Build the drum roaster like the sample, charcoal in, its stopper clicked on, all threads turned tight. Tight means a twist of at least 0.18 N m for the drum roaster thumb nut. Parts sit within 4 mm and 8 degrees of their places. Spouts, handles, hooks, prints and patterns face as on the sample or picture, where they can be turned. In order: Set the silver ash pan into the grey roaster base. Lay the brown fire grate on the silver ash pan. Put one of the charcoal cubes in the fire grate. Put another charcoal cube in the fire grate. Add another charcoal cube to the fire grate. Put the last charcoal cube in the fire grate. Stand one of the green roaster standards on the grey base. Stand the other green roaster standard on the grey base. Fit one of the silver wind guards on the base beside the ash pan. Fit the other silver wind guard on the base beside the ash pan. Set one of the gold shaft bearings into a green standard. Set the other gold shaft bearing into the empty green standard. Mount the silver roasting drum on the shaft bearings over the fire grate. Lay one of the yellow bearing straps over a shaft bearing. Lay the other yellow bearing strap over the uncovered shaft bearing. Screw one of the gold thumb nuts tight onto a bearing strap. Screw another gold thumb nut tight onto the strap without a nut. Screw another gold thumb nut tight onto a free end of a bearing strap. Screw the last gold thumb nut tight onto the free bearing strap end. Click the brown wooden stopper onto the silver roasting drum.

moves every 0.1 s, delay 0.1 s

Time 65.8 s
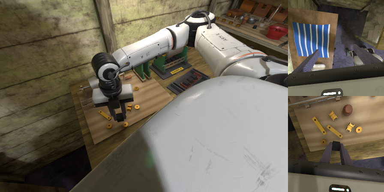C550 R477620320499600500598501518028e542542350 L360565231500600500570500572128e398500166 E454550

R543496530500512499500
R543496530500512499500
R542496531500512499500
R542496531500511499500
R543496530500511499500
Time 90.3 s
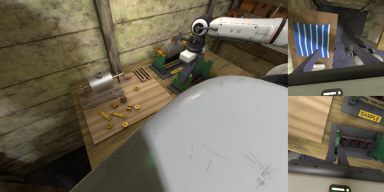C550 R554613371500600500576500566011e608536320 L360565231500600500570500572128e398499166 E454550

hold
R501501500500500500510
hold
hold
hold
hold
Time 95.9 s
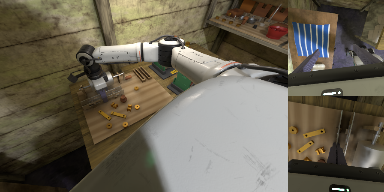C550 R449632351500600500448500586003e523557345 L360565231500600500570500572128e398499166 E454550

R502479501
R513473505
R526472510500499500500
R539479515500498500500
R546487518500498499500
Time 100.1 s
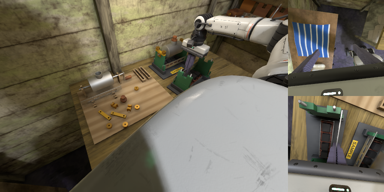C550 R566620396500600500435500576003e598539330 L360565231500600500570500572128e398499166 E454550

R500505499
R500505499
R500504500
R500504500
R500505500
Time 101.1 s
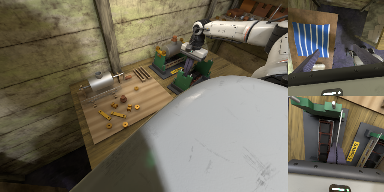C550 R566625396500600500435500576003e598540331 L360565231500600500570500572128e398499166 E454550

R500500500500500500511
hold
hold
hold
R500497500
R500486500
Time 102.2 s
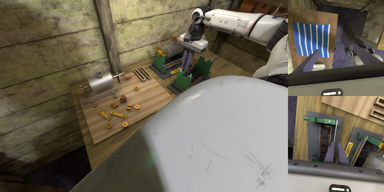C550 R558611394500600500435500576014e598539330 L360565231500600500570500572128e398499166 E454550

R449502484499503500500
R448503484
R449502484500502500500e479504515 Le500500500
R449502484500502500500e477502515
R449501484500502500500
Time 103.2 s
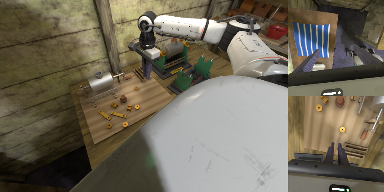C550 R502613377500600500442500581014e572545346 L360565231500600500570500572128e398499166 E454550

R449502484500502501500
R449502484500502501500
R449502484500502501500e456501504
R449502484500502500500
R448501484501502500500
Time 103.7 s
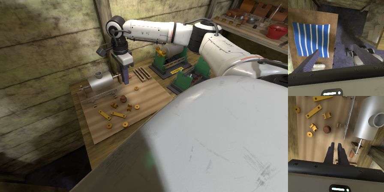C550 R474614368500600499445501583014e549548350 L360565231500600500570500572128e398499166 E454550

R449503484501502501500
R450506485500502501500
R454509486500502501500
R467514489
R482517494
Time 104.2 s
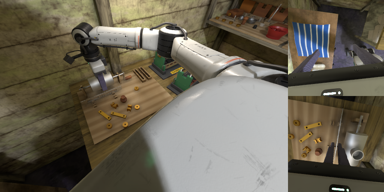C550 R447617359500600499448501585014e523550346 L360565231500600500570500572128e398499166 E454550

R493512498
hold
hold
R500500501
hold
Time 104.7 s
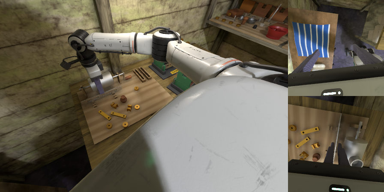C550 R444621359500600500448500585014e518552344 L360565231500600500570500572128e398499166 E454550

hold
hold
R500510500
R500521500
R500525500
R500521500
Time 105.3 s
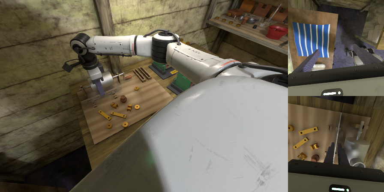C550 R444626359500600500448500586014e518554344 L360565231500600500570500572128e398499166 E454550

R500512500
R500504500
hold
R500500500500500500487
hold
hold
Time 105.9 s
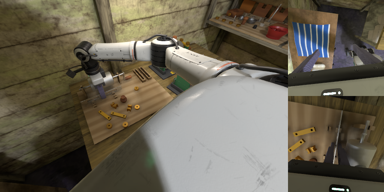C550 R444632359500600500448500585014e517556343 L360565231500600500570500572128e398499166 E454550

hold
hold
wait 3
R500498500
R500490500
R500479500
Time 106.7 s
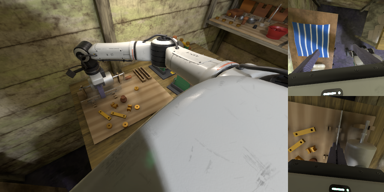C550 R444631359500600500448500585003e517556343 L360565231500600500570500572128e398499166 E454550

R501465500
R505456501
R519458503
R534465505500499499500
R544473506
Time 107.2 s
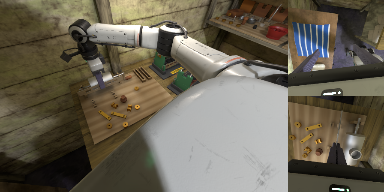C550 R450612360500600500448499585003e522548346 L360565231500600500570500572128e398499166 E454550

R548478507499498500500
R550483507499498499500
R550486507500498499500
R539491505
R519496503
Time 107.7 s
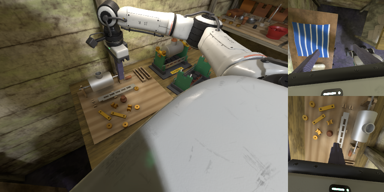C550 R475601363499600501445499584000e547544350 L360565231500600500570500572128e398499166 E454550

hold
hold
R489503497500500500540
R477505495501500499540
R464509492501500498540
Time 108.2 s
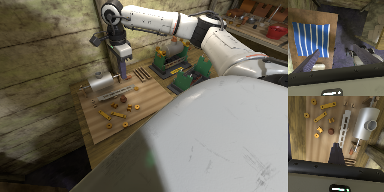C550 R475602363500600501445499584000e550544350 L360565231500600500570500572128e398499166 E454550

R457512491501500498540
R458518491501500499535
R464524492
R477532495501501500500
R488536498
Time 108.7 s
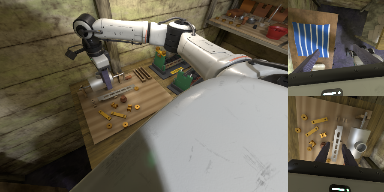C550 R454611358503600502445500584045e528547348 L360565231500600500570500572128e398499166 E454550

R495532499500500500500
R499524500
R500513500
hold
R500500500
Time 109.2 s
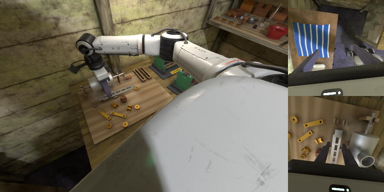C550 R452624358503600502445500584045e524553346 L360565231500600500570500572128e398499166 E454550

hold
hold
R500507500
R500514501
R501516501
R500513500
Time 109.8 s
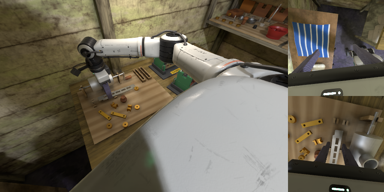C550 R453628358503600502445500584045e524554346 L360565231500600500570500572128e398499166 E454550

R500508499
hold
hold
R500500500500500500478
hold
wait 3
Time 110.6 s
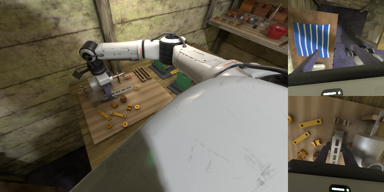C550 R453631358503600502445500584044e524556345 L360565231500600500570500572128e398499166 E454550

hold
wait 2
R500498500
R500486501
R500472500501499501500
R501461497504497503500
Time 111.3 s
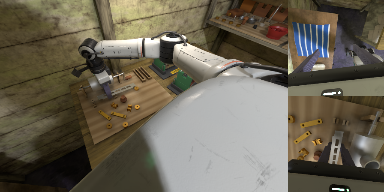C550 R453627358503600502445500584034e525555346 L360565231500600500570500572128e398499166 E454550

R502454495508495506500
R503457494510494508500
R503464493511493509500
R503469492511492510500
R503471492511491511500
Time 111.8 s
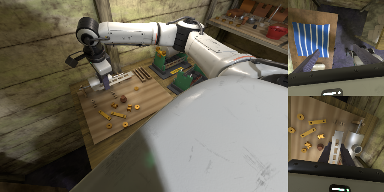C550 R454605355487597519438477575034e535547349 L360565231500600500570500572128e398499166 E454550

R503472492511492512500
R503473492511492512500
R503475493510493511500
R502478494508494509500
R501487496504496505500
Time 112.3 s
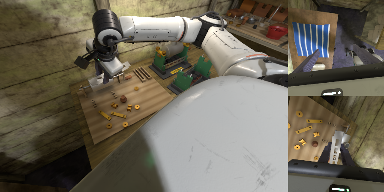C550 R455591351463586534436450558034e550544350 L360565231500600500570500572128e398499166 E454550

hold
hold
hold
hold
B500500499
B500500492
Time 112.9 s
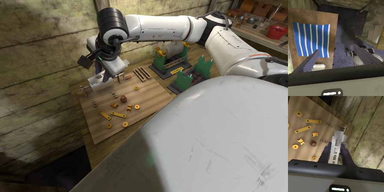C550 R455589351460585535436447556034e553543350 L360565231500600500570500572128e398499166 E454550

R500499500501500500500 B500500478
R501499501 L500500501 B500500462
L501500502 B500500449
R502500501 B500500439
B500500433
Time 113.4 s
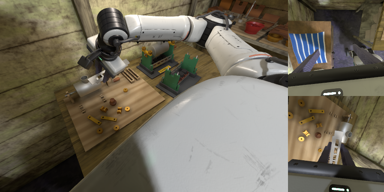C550 R456589351460584535436446555034e550543351 L360565232500600500570500572128e399499164 E454550

B500500430
L500499501 B500500432
B500500437
L500500499 B500500446
B500500458
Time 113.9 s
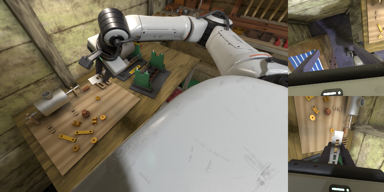C550 R456589351460584535436446556034e551543351 L360565232500600500570500572128e399499165 E454550

B500500473
R499499499 B500500489
R498499499 L499500498
hold
hold
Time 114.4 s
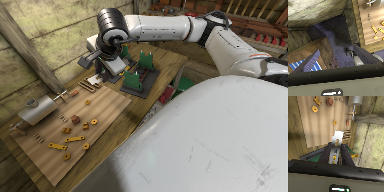C550 R455589350460584535436446556034e553543350 L360565231500600500570500572128e398499167 E454550

hold
R513500506503498503500
R527501512506496507500
R540501517508494511500
R547501519510493513500
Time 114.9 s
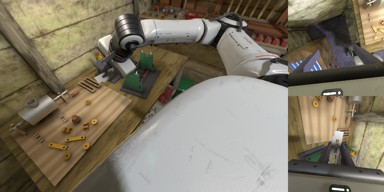C550 R463589354452579538438439549034e564544348 L360565231500600500570500572128e398499166 E454550

R549501520510493514500
R549501520509493514500
R549501521509493514500
R549501521509494514500e546476442
R546502520509494515500e532489451
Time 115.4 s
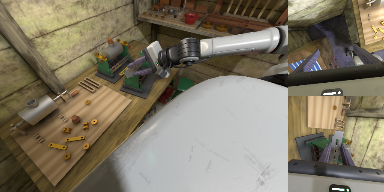C550 R490590365428555543452417528034e606535322 L360565231500600500570500572128e398499166 E454550

R542504519508494515500e521504463
R535509517508496515500e513516476
R526513515508498516500
R515518515509501517500e498529504 Le501499500
R502524509508502515500e489526520
